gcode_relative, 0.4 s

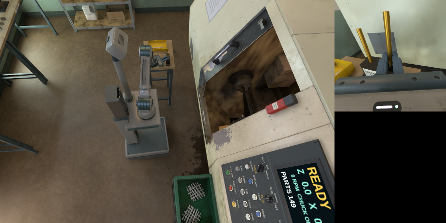R 316 525 77, 92 38 -8, 38 -92 -8, 9. Base. Camera 127 -704 1545, 7 41 -91, 99 -13 1

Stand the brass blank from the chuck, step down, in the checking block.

G91 G1 X-3.4 Y7.8 Z-2.8 A-4.0 B-1.6 C0.2 S0.0
M100 (base) 0.0 0.0 -0.1
